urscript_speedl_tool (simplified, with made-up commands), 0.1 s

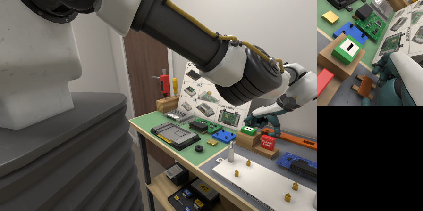R 369 334 535, 0 100 0, -62 0 79, 32, tips 16 15 108, 16 79 109, 6 43 75, -10 40 66, -22 39 59. Base. Camera 356, -3 32 95, 100 9 0

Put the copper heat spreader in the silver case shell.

speedl(in_tool([-0.002, 0.000, 0.042, 0.00, 0.00, 0.00]), a=5)
rq_move(171)
set_thumb([0.000, 0.000, 0.000])
set_index([0.000, 0.000, 0.000])
set_middle([0.000, 0.000, 0.000])
set_ring([0.000, 0.000, 0.000])
set_little([0.000, 0.000, 0.000])
set_base([0.000, 0.000, 0.00])
